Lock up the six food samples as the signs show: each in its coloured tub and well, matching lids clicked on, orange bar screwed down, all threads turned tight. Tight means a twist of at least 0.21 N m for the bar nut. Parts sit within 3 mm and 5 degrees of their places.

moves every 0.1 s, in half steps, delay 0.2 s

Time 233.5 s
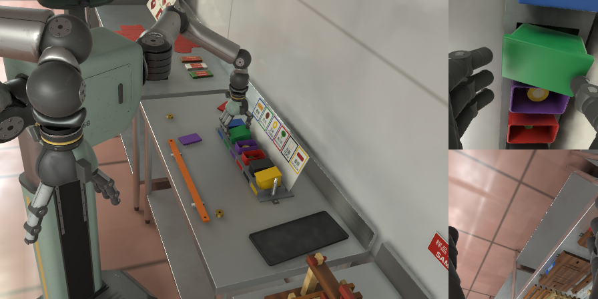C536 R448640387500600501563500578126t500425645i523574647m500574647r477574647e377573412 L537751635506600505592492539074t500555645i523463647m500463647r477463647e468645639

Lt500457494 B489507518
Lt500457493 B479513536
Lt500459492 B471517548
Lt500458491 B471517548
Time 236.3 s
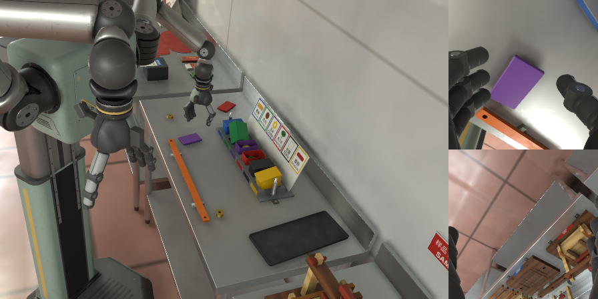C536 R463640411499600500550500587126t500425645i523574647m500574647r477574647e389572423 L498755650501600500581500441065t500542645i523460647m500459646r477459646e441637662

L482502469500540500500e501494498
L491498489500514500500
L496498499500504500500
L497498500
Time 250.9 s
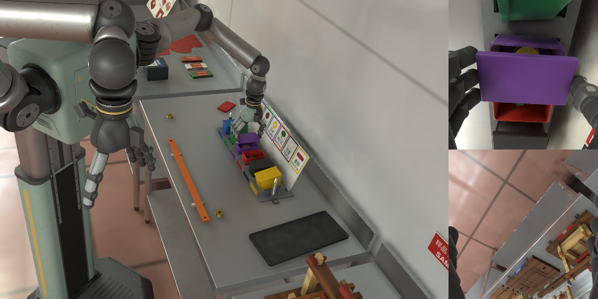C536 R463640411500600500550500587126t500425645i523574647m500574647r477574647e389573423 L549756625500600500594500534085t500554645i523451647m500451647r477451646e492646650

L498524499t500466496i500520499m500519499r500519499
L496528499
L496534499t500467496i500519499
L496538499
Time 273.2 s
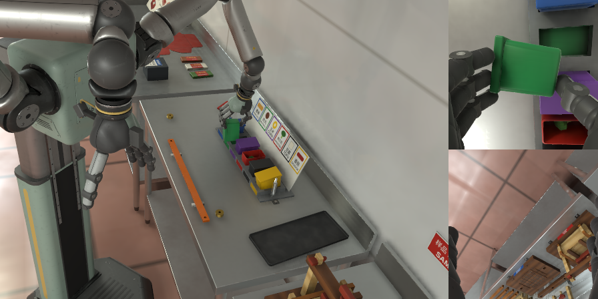C536 R463640410499600501550500587126t500425645i523574647m500574647r477574647e389573423 L530741627485598516598512515058t500539645i523465646m500463647r477469646e503604630

L458508444452526499500t500504502i500498501m500498501r500497501
L460520448453526500500t500507502
L463534451452526501500i500496501
L471556463454526505500
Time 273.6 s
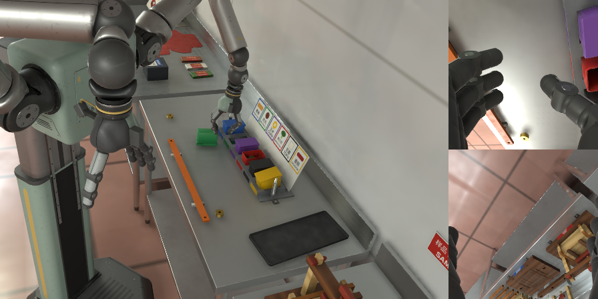C536 R463640410500600501550500587126t500425645i523574647m500574647r477574647e389573423 L520743612486597478599511488042t500530644i523470647m500470647r477470647e495606637

L486578483457524508500
L494582498468516507500
L496570502485508503500
L497548500494502500500
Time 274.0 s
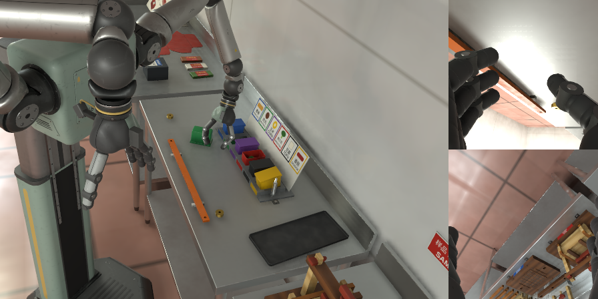C536 R463640410500600501550500587126t500425645i523574647m500574647r477574647e389573423 L516756606476586454595510469047t500533645i523468647m500468647r477469647e498627645

L496520499
hold
hold
hold
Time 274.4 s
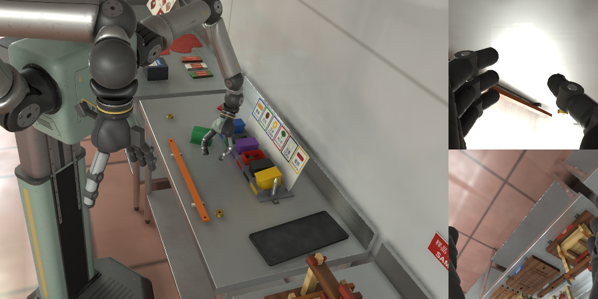C536 R463640411500600500550500587126t500425645i523574647m500574647r477574647e389573423 L516765606475583450594509467047t500533645i523468647m500468647r477469647e498635646

L500476500t500503500i500497500m500497500r500496500
L500454500t500507500i500493500m500493500r500493500
L498434499505496497500t500510500i500490500m500490500r500490500
L493422499509490495500t500512500i500489500m500489500r500489500
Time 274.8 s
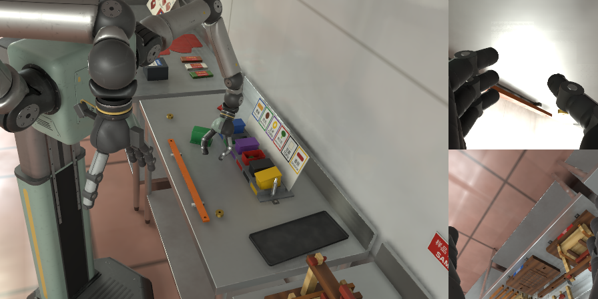C536 R463640411499600500550500587126t500425645i523574647m500574647r477574647e389573423 L517762606475583450594509467050t500534645i523467647m500467647r477467647e498629645

L491412505515482494500t500512500i500488500m500488500r500488500
L485414518521474491500t500513500i500488500m500488500r500488500
L475432542526468491500t500513500i500488500m500488500r500488500
L464458561529466493500t500511500i500490500m500490500r500489500
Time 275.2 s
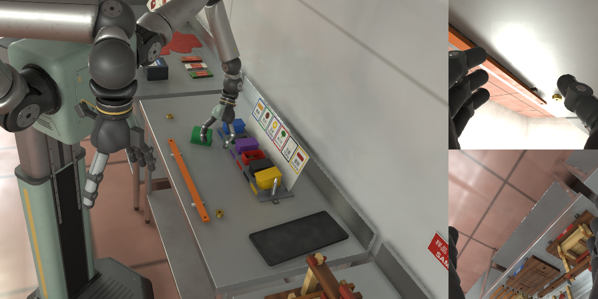C536 R463640410499600500550500587126t500425645i523574647m500574647r477574647e389573423 L516745607483588456597508477075t500547645i523454647m500454647r477454647e492607640

L457478573531464494500i500493499
L454492579531464497500
L457498579530464499500
L457498576528468500500
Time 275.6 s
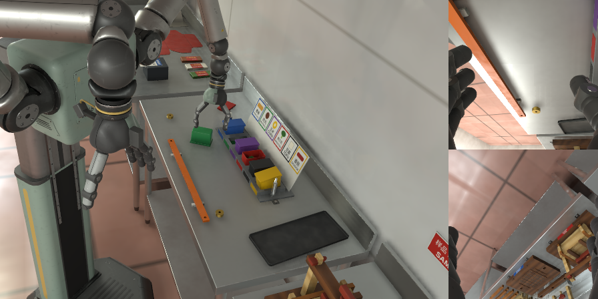C536 R463640410500600500550500587126t500425645i523574647m500574647r477574647e389573423 L508737621498597475600504505097t500558645i523443647m500443647r477442647e484594636

L461498569526474501500e501486490
L464498561520480501500e505492491
L472498552514486502500e501498496
L478498542509490502500
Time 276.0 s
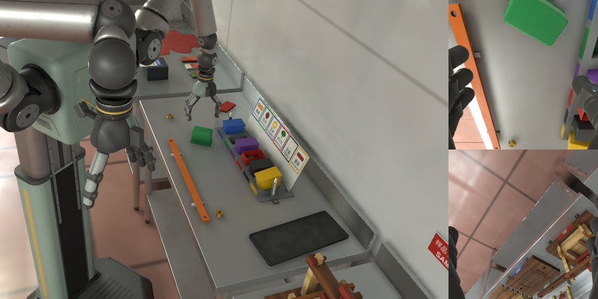C536 R463640411500600500550500587126t500425645i523574647m500574647r477574647e389573423 L500737638501600494596500528098t500559645i523442646m500443647r477442647e483591635

L486498522504494501500
L494500508503498500500
hold
L497498497
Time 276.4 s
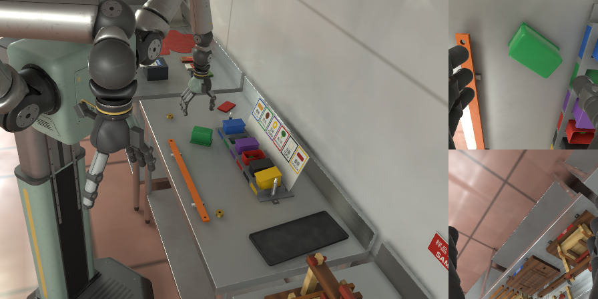C536 R463640411500600500550500587126t500425645i523574647m500574647r477574647e389573423 L497737645501600500594499534098t500559645i523442646m500443647r477442647e483591635

L500500500497502500500
L505514509485512496500
L512530520471520491500
L513536524462526489500
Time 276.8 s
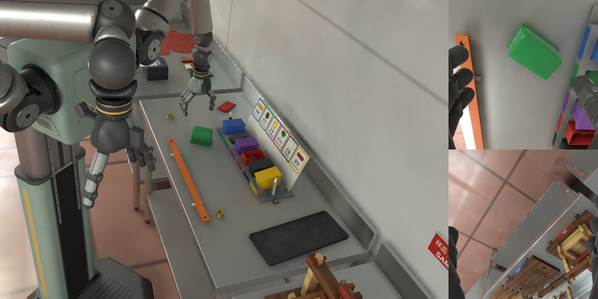C536 R463640410500600501550500587126t500425645i523574647m500574647r477574647e389573423 L497738645501600498595500533098t500559645i523442646m500443647r477442647e483593636

L513534524458528491500
L512530520458528494500
L511528517460528495500
L511530517459528497500
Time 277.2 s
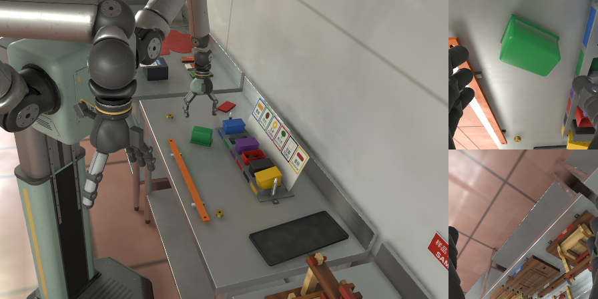C536 R463640411500600500550500587126t500425645i523574647m500574647r477574647e389573423 L500745650504595469599501514098t500559645i523442646m500443647r477442647e483607646

L510530516462526499500
L507526511467522501500
L505522504477516502500
L504520501483512501500
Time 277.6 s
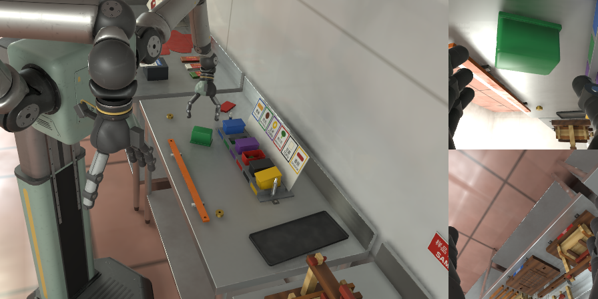C536 R463640411499600501550500587126t500425645i523574647m500574647r477574647e389573423 L503752653495580440600500491098t500559645i523442646m500443647r477442647e485628653

L504520501483512501500
L502528488486510501500
L499546470492506501500e521568491
L495548462497502500500
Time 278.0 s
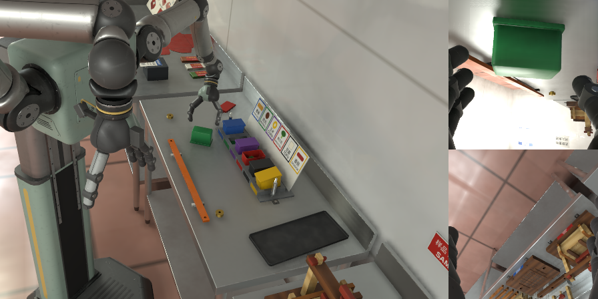C536 R463640410500600501550500587126t500425645i523574647m500574647r477574647e389573423 L504758653488572431598500483098t500559645i523442646m500443647r477442647e486643654

L493538465
L491522477
L492508488
hold
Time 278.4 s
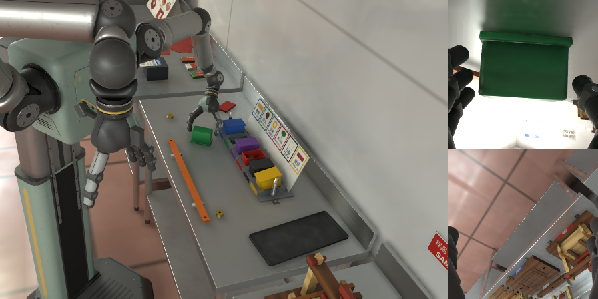C536 R463640410499600500550500587126t500425645i523574647m500574647r477574647e389573423 L504767646487571430598500481098t500559645i523442646m500443647r477442647e489649652

hold
hold
hold
Lt500498499i500503500
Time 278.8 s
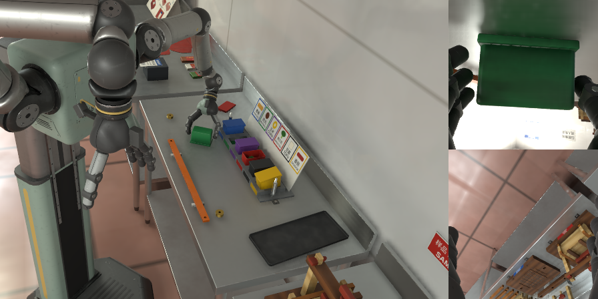C536 R463640411500600500550500587126t500425645i523574647m500574647r477574647e389573423 L503767645487571431598500482098t500559645i523442646m500443647r477442647e489649652

Lt500494499i500506500m500504499r500504499
Lt500491499i500509500m500507499r500507499
Lt500490500i500511500m500510499r500510499
Lt500492500i500511500m500510500r500511500
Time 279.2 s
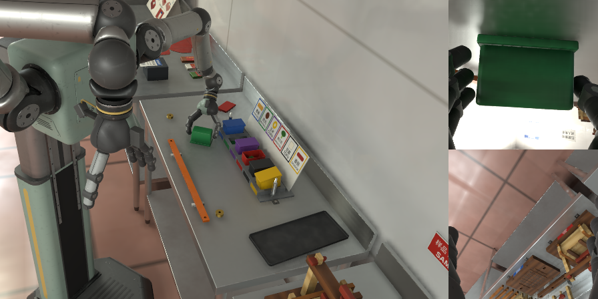C536 R463640411499600500550500587126t500425645i523574647m500574647r477574647e389573423 L503767645487571431598500482090t500554644i523447646m500446647r477446647e489649652

Lt500506500i500506500m500506500r500506500
L498498499i500500501m500501500r500506500
Lt500500501i500501500m500501500r500501500
Lt500491501i500504500m500504500r500504500
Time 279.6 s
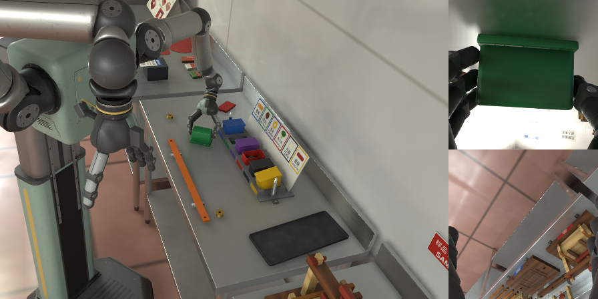C536 R463640411500600500550500587126t500425645i523574647m500574647r477574647e389573423 L503767645487571431598500482084t500555645i523453646m500454646r477454646e489649652

Lt500482500i500510500m500509500r500508500
Lt500482500i500510500m500510500r500509500
Li500511500m500510500r500510500
hold
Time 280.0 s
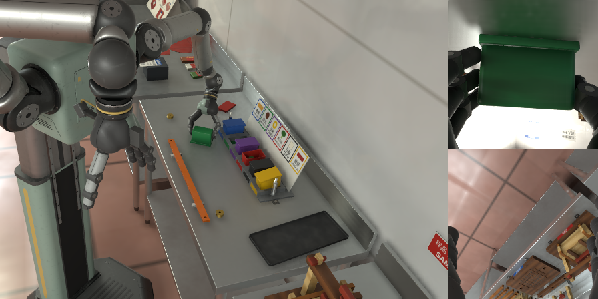C536 R463640411500600500550500587126t500425645i523574647m500574647r477574647e389573423 L503767645487571431598500482079t500553645i523455647m500456646r477456647e489649652

hold
Lt500483499
hold
L500498500
Le494498500
hold
Le489494504
hold
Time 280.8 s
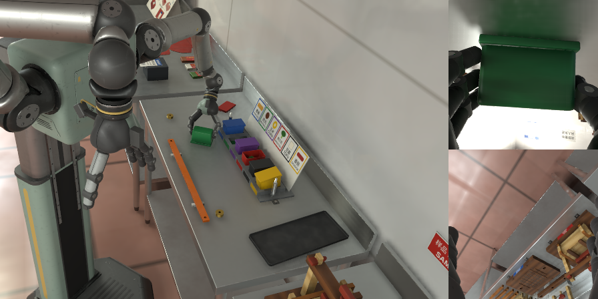C536 R463640411499600500550500587126t500425645i523574647m500574647r477574647e389573423 L504767645487571430598500482079t500552645i523455647m500455647r477456647e488649652

Le489492504
L497498500
Le487492503
hold
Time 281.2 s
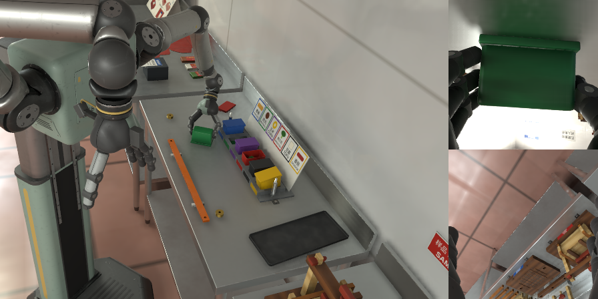C536 R463640411499600500550500587126t500425645i523574647m500574647r477574647e389573423 L504767645487571430598500482079t500552645i523455647m500455647r477456647e486647653

Le487496503
hold
L500496500e486498504
Le486498504
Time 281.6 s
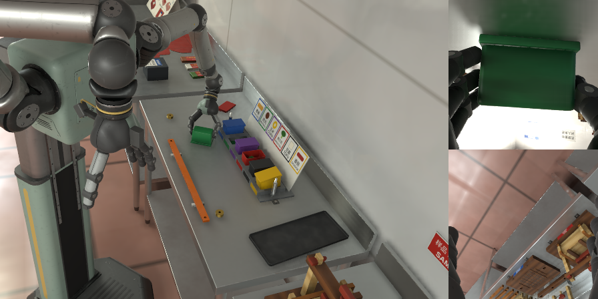C536 R463640411500600500550500587126t500425645i523574647m500574647r477574647e389573423 L504767645487571430598500482079t500552645i523455647m500455647r477456647e484646655

hold
Le489502501
hold
L498486499e486494504
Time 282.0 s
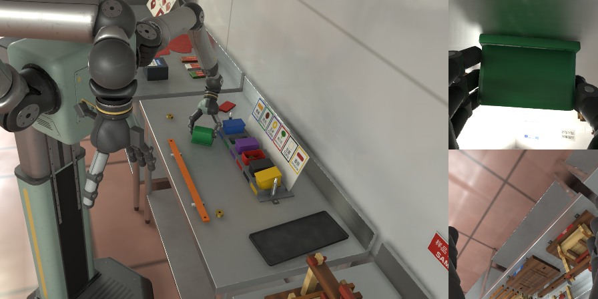C536 R463640411500600500550500587126t500425645i523574647m500574647r477574647e389573423 L503767645487571430598500482079t500552645i523455647m500455647r477456647e481646656

L496466499e481476507
L498450493507494504500
L503444481517486511500
L507448470524480518500
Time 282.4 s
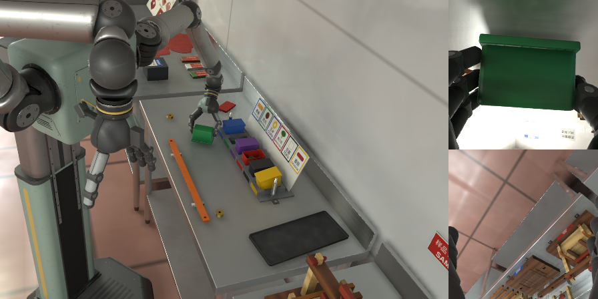C536 R463640411499600500550500587126t500425645i523574647m500574647r477574647e389573423 L503762645487571431598501482079t500552645i523455647m500455647r477456647e477641658

L511464459530476523500
L513478453535474524500
L512486455535472524500
L511490459533472523500
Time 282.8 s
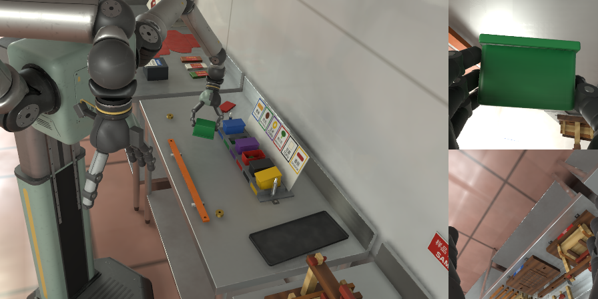C536 R463640410500600500550500587126t500425645i523574647m500574647r477574647e389573423 L506753637485584448598519503079t500552645i523455647m500455647r477456647e470630658

L511492459535472524500
L511494459535472524500
L509496461535472524500
L511496459535472527500
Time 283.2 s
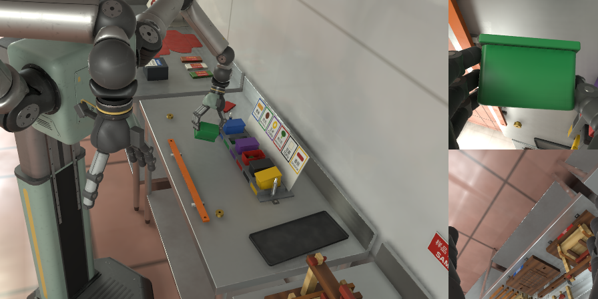C536 R463640411499600500550500587126t500425645i523574647m500574647r477574647e389573423 L508752629479592467590531530079t500552645i523455647m500455647r477456647e472630658

L511498462533472525500
L511500462535472524500
L509500461536472525500
L508500465530476520500
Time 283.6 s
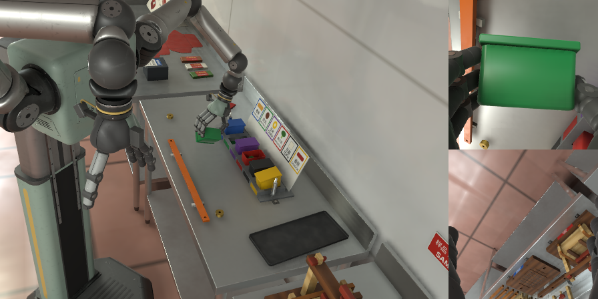C536 R463640411499600500550500587126t500425645i523574647m500574647r477574647e389573423 L511752622466593486574535557079t500552645i523455647m500455647r477456647e484637655

L504498480518486513500
L499498492509494508500
L498498493505496504500
L498498493506496502500
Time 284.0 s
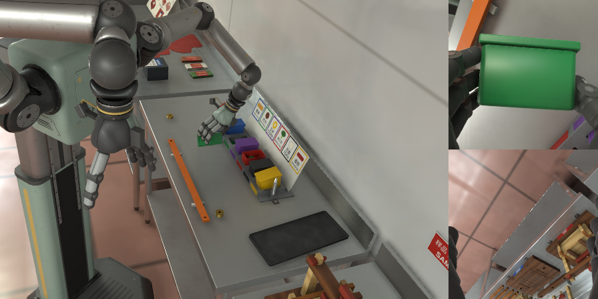C536 R463640410499600500550500587126t500425645i523574647m500574647r477574647e389573423 L512752617457590496563533570079t500552645i523455647m500455647r477456647e493645650

L498500493507496504500
L501500493506494505500
L501498493505494504500
L499498492506496502500
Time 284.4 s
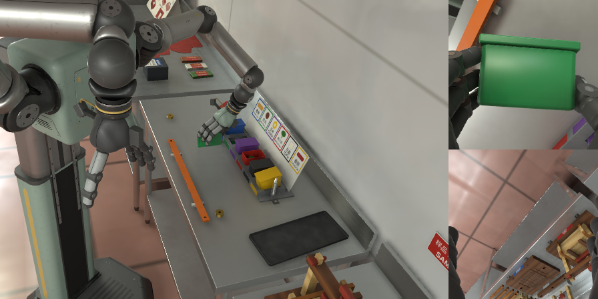C536 R463640411500600500550500587126t500425645i523574647m500574647r477574647e389573423 L513752616454589499559531575079t500552645i523455647m500455647r477456647e495647648

L496500492505496504500
L496500492505496504500
L501500493505496504500e516510490
L504496493509494505500e523508485
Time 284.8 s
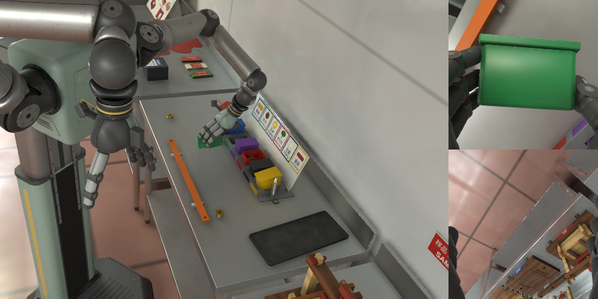C536 R463640411500600500550500587126t500425645i523574647m500574647r477574647e389573423 L513752614452588500556530578079t500552645i523455647m500455647r477456647e498649647

L507498482519486511500e552500460
Re504500498 L513502469530478517500e587486424
L518508460539472525500e613486391
L523510460547466529500
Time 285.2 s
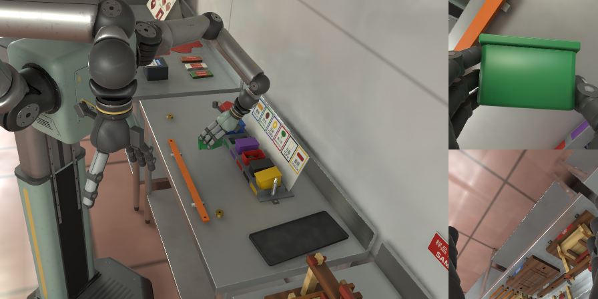C536 R463640411500600500550500587126t500425645i523574647m500574647r477574647e389573423 L513753612447585503549528583079t500552645i523455647m500455647r477456647e505650640

L520522467543468526500
L505544473535474524500e566552378
L497550485524482515500e541550404
L497544495510492506500
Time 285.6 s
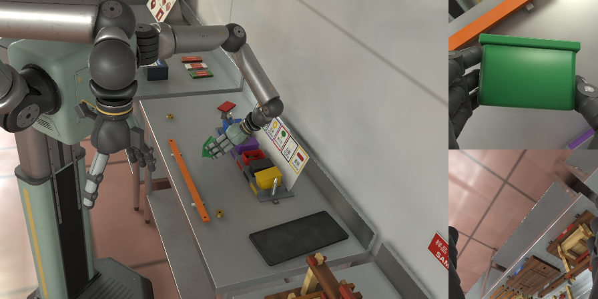C536 R463640410499600501550500587126t500425645i523574647m500574647r477574647e389573423 L517759603428568513522505597079t500552645i523455647m500455647r477456647e526654613

L494526500
L496508502500500500500
hold
L498498499
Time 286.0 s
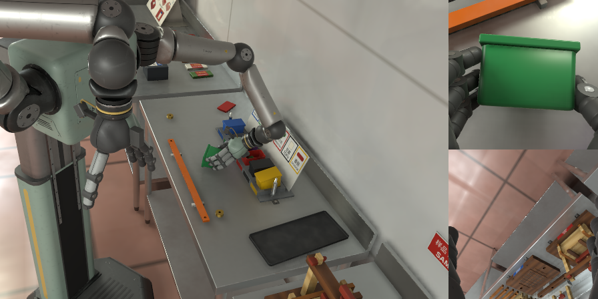C536 R463640411500600500550500587126t500425645i523574647m500574647r477574647e388573423 L517765602425565514519501598079t500552645i523455647m500455647r477456647e528660606

hold
L497502500
L497506500
L497508500
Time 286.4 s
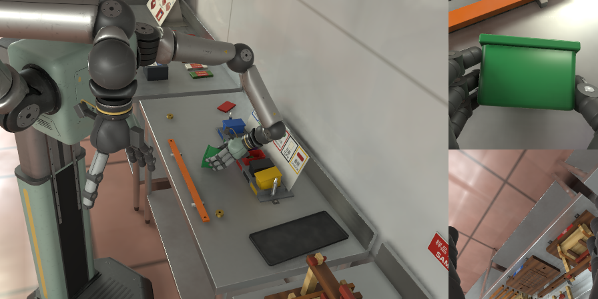C536 R463640410499600501550500587126t500425645i523574647m500574647r477574647e388573423 L517766602425565514519501598079t500552645i523455647m500455647r477456647e528660605

L498508499
L498508499
L497508500
L497508500
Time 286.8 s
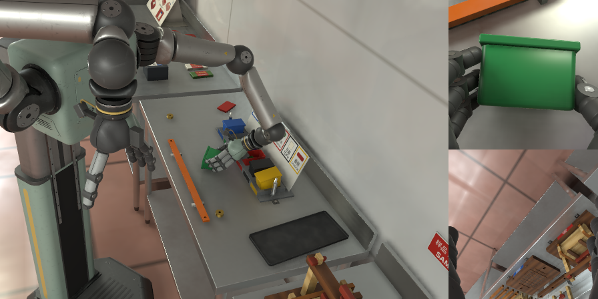C536 R463640410500600500550500587126t500425645i523574647m500574647r477574647e388573423 L517768602425565514518501598079t500552645i523455647m500455647r477456647e528662604

L497498500
hold
hold
hold
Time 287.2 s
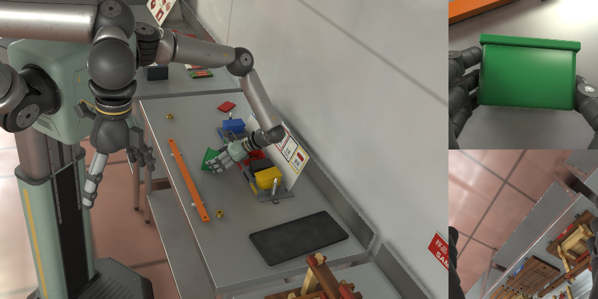C536 R463640410500600501550500587126t500425645i523574647m500574647r477574647e388573423 L517769602425565514519501598079t500552645i523455647m500455647r477456647e528662604

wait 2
Lt500484500i500509499r500509499
Lt500492501i500504500m500504500r500504500
Lt500501500i500500501m500499500r500500501
Li500499500r500499500
Lm500499500
Lt500501500i500499500m500499500r500499500
Lt500501500i500498500m500498500r500498500
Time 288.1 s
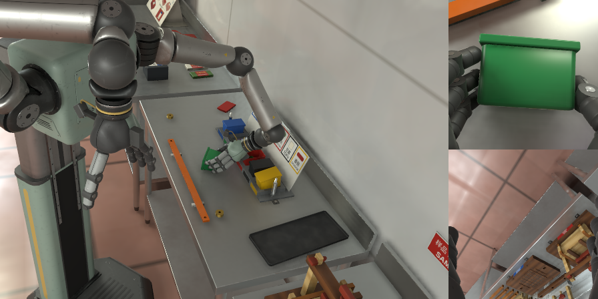C536 R463640410500600500550500587126t500425645i523574647m500574647r477574647e388573423 L517769602425565514519501598084t500555645i523452647m500453647r477454647e528662604

Lt500505500i500494500m500494500r500494500
Lt500507500i500492500m500491500r500490500
L497498500t500508500i500489500m500489500r500488500
Lm500491500r500491500
Lt500502500
hold
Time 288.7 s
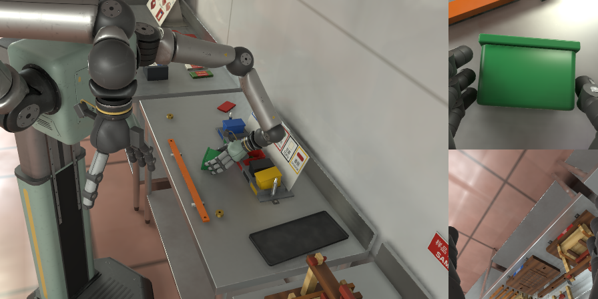C536 R463640410500600500550500587126t500425645i523574647m500574647r477574647e388573423 L517769603425565514519501598103t500562645i523441647m500441647r477442647e528662604

hold
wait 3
L495494503497500487500
L492486504494500466500
L491482505493500452500
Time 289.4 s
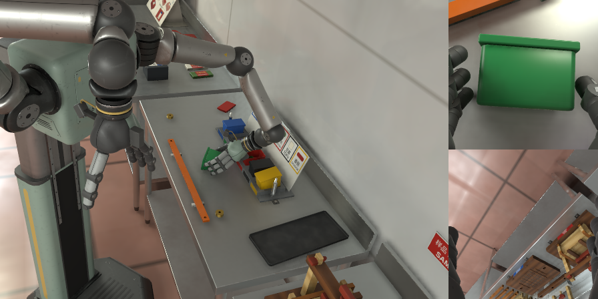C536 R463640410500600500550500587126t500425645i523574647m500574647r477574647e388573423 L517769602426565514519501598104t500561645i523441647m500440647r477441647e527661607

L490482502491500448500
L489486501488500448500
L490488499490500447500
L492488501490500447500
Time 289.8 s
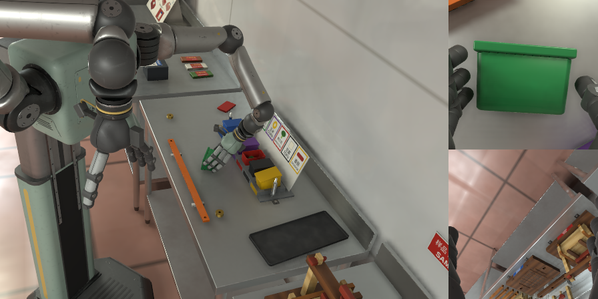C536 R462640411500600500550500587126t500425645i523574647m500574647r477574647e388573423 L516766603457590508519500598104t500561645i523441647m500440647r477441647e511650635

L490490502490500447500
L486494504490500447500
L485496503490500447500
L485500503490500450500e402478543
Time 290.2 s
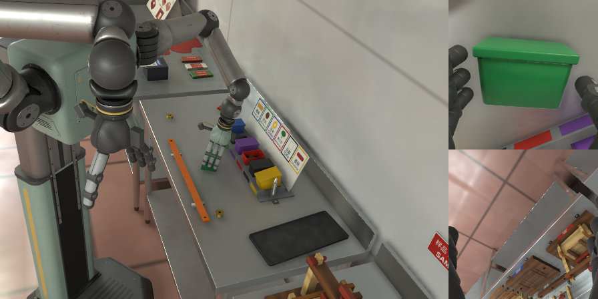C536 R463640410499600501550500587126t500425645i523574647m500574647r477574647e389573423 L515765603491600502519500598104t500561645i523441647m500440647r477441647e487648653

L486504504492500454500e419474528
L491506505492500457500
L493504505494502464500
L492504504496502473500
